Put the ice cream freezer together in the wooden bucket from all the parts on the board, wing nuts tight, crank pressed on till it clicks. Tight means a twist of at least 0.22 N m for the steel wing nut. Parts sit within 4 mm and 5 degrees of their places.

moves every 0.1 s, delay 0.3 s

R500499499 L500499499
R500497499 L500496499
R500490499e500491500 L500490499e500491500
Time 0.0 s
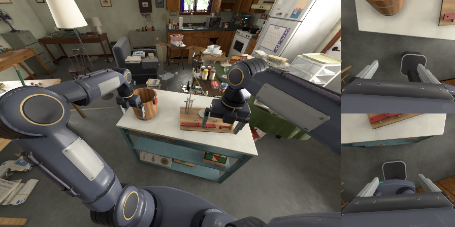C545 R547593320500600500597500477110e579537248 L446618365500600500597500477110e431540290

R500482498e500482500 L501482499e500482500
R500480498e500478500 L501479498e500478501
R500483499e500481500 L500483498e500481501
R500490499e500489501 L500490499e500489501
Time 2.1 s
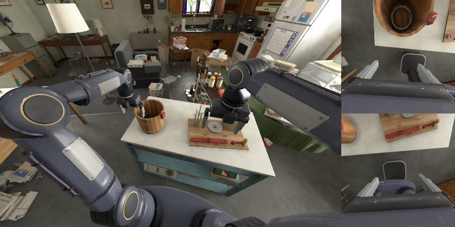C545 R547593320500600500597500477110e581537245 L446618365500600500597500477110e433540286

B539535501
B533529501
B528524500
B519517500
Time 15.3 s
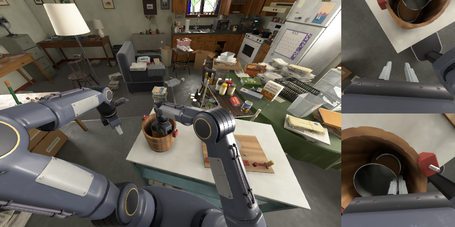C545 R488659360500600501561501421004e531566304 L430627342500600500565500424037e428538269

R501500499500500500519
hold
hold
hold
hold
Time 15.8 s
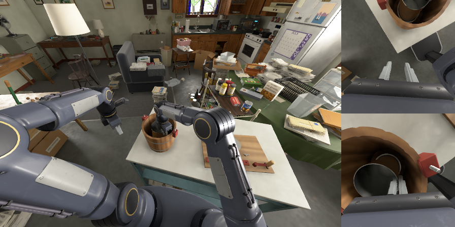C545 R488659361500600500561500421004e531566304 L430627342500600500565500424037e428538270

hold
R500492498
R500480498
R501470499
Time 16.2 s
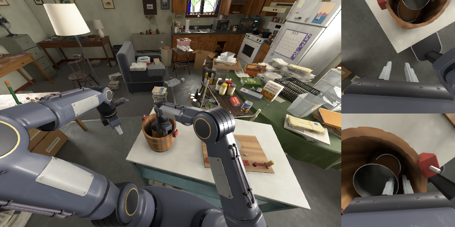C545 R488660361500600500561501421023e531566304 L430627342500600500565500424037e428538270

R502465499
R505462499500497500500
R512458499500491500500
R520456499500486500500
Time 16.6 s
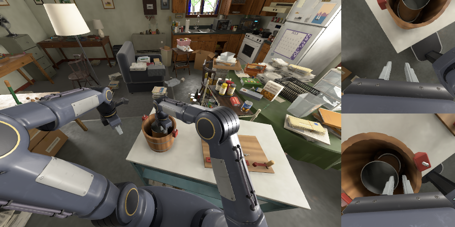C545 R488650360500600501561501421023e532563302 L430627342500600500565500424037e428538270

R529456499500483500500 L501499499
R535460499500482500500 L508499500500501500500
R539464498500482500500 L520499502501502500500
R543469498499481499500 L534500505501502499500
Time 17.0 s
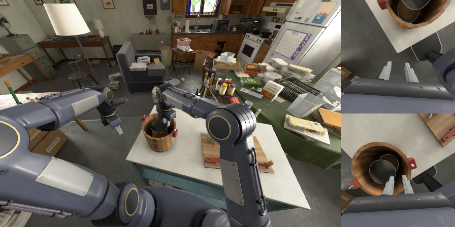C545 R496630361499600501575501434023e540555296 L430627342500600500565500424037e428538270

R547473499499481499500 L545500507501502498500
R549478500500482500503 L551501508501503498500
R551483499500482500500 L553501508502503498500
R553488498500482500506 L554501508502503498500
